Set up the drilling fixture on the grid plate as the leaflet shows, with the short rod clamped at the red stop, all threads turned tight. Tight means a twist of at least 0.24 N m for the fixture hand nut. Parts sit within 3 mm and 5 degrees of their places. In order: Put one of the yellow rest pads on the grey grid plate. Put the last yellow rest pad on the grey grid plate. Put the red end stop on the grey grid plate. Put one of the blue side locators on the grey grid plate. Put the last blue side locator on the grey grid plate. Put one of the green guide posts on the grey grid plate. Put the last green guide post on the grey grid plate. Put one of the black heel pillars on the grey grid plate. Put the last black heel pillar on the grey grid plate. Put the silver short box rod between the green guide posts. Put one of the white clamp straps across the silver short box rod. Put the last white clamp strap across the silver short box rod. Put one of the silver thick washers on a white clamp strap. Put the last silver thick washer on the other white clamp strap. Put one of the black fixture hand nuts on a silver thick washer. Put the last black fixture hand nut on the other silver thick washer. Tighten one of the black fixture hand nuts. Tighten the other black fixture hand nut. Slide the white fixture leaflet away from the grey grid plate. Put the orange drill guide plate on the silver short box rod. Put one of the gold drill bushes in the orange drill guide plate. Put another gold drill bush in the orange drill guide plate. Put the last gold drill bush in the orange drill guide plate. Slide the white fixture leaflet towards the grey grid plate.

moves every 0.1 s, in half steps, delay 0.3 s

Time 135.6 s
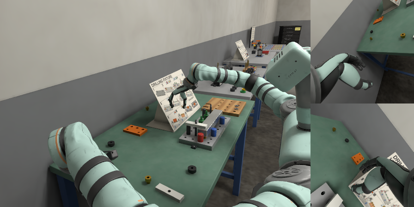C521 R524601510500600500406500533048t512510605i520569606m506570605e618575516 L449598365500600500549500413040t513487605i520434605m506434605e512575298

R486528400500464500500
R487528399500466500500
R486528400498466499500
R486528400498466499500
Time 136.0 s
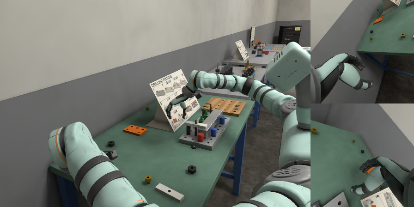C521 R521608490500600500400500506050t512508604i520570606m506571605e613579516 L449598365500600500550500413040t513487605i520434605m506434605e512575298

R488528401499466502500
R488528401499466502500
R487528403498468499500
R486528400497468501500
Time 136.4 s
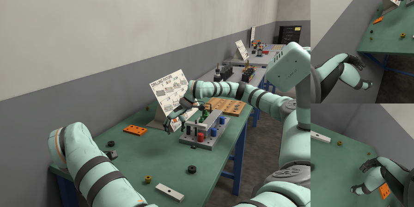C521 R518615468501600500402501480050t512508604i520570606m506571605e603584513 L449598365500600500550500413040t513487605i520434605m506434605e512575298

R486528400499468502500
R488528401499468502500
R487528403499466502500
R487526408499464502500
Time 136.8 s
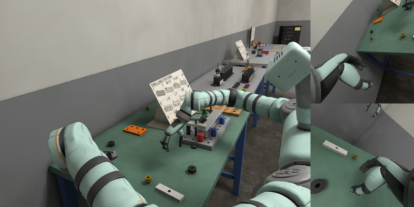C521 R514622445501600500410500456050t512508604i520570606m506571605e590590506 L449598365500600500550500413040t513487605i520434605m506434605e512575298

R489526413500466500500
R491526423500470500500
R492526433497474501500
R495526450497482501500
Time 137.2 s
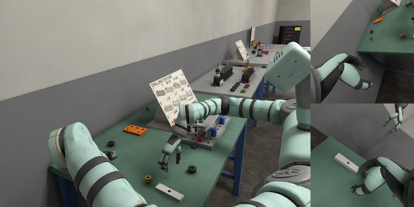C521 R510628424500600500425501434050t512508604i520570606m506571605e577595495 L449598365500600500550500413040t513487605i520434605m506434605e512575298

R498526465499490502500
R502516483
R502504496
hold
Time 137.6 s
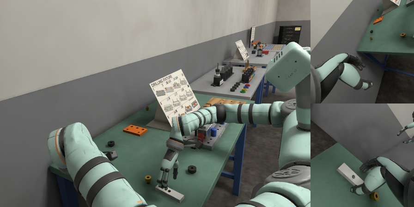C521 R508635411501600500437501422050t512508604i520570606m506571605e570601485 L449598365500600500550500413040t513487605i520434605m506434605e512575298

hold
R503506499t500504500i500498500m500497500
R500516500t500506500i500496500m500495500
R502520501t500506500m500495500
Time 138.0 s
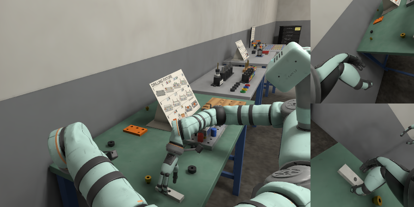C521 R508637409500600500438500422050t512508604i520570606m506571605e569602483 L449598365500600500549500413040t513487605i520434605m506434605e512575298

R504518502t500505500i500495500m500495500
R504512502t500504500i500495500m500495500
R502508501t500504500i500494500m500494500
Rt500504500i500494500m500494500
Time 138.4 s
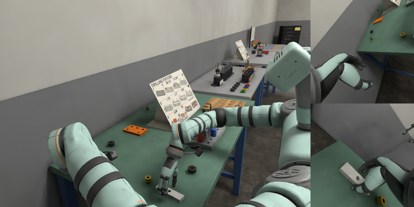C521 R508640409500600500438500422042t512513605i520567606m506567605e569605483 L449598365500600500550500413040t513487605i520434605m506434605e512575298

Rt500504500i500493500m500494500
Rt500504500i500493500m500494500
Rt500504500i500493500m500499500
Rt500501499i500498499m500499499
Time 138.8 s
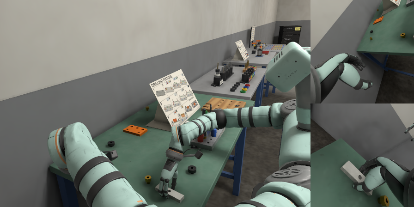C521 R508643409500600500438500422031t513517605i520561606m506560606e569606482 L449598365500600500549500413040t513487605i520434605m506434605e512575298

Rt501516496i499492497m499492497
Rt503530489i498485494m499485494
Rt505538482i497480492m499481491
hold
Rt505537482i497479492m499481491
R503492499m498481491
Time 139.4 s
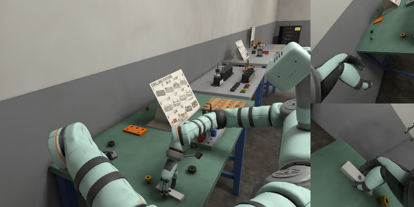C521 R508643409500600500438500422022t513521604i520555605m506556605e570606483 L449598365500600500549500413040t513487605i520434605m506434605e512575298

R504486500
R509472509499506502500
R514458521499512502500
R519456537500520500500
R524462549500526500500
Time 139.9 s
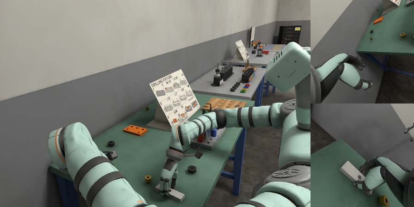C521 R508642409500600500438500422022t513521604i521555605m508556605e569606483 L449598365500600500549500413040t513487605i520434605m506434605e512575298

R526472550500532500500
R523478546500536500500
R525478547501536498500
R527478552501536498500
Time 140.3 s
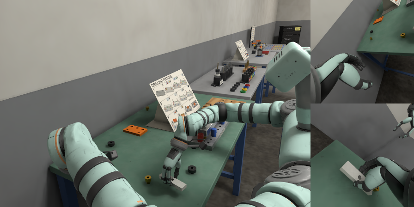C521 R511634417499600500427499432022t513521604i521555605m507556605e574600490 L449598365500600500549500413040t513487605i520434605m506434605e512575298

R529480558500536500500
R531480561500536500500e539484534
R534478565501536498500
R534478565501536498500
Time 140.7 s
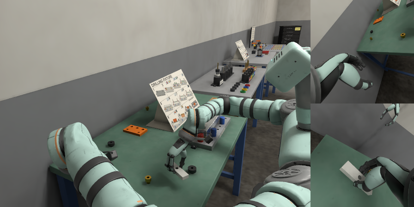C521 R516631426500600500413500451022t513521604i521555605m507556605e580595498 L449598365500600500549500413040t513487605i520434605m506434605e512575298

R532478564501536498500
R529480560501532498500
R521486538500520500500
R509492514
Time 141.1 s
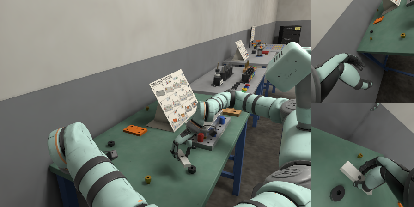C521 R523627441499600500402499480022t513521604i521555605m507556605e590590506 L449598365500600500549500413040t513487605i520434605m506434605e512575298

hold
hold
R517488529503516499500
R529480556501532498500
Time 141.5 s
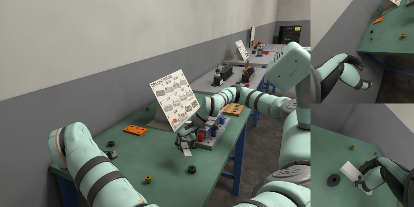C521 R527624450499600499400499496022t513521604i521555605m507556605e596586510 L449598365500600500550500413040t513487605i520434605m506434605e512575298

R536478566500536500500
R535478568500536500500
R534478565500536500500t506537481
R532478564500536500500
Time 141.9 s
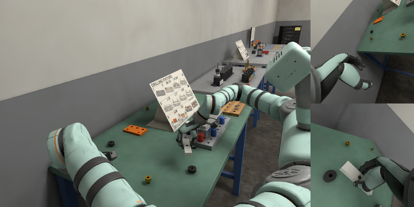C521 R529623456500600500400500508022t513521604i521555605m507556605e601583512 L449598365500600500549500413040t513487605i520434605m506434605e512575298

R533480567501536498500
R533478567503536499500
R535478568502536501500
R535478568500536500500
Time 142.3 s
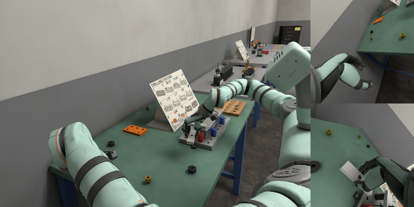C521 R536620469500600500405500532022t513521604i521555605m507556605e612577515 L449598365500600500549500413040t513487605i520434605m506434605e512575298

R536476570501536498500
R536476573501538498500
R536476573500538500500
R536476573500536500500
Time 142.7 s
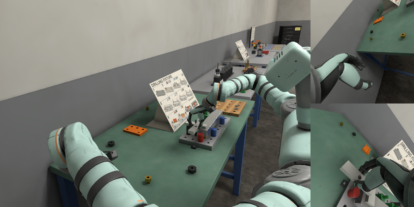C521 R543615485500600500419500559022t514522604i521555605m507556605e623572516 L449598365500600500549500413040t513487605i520434605m506434605e512575298

R537476571503536499500
R537478571503536499500
R536476573500536500500
R535476572500536500500
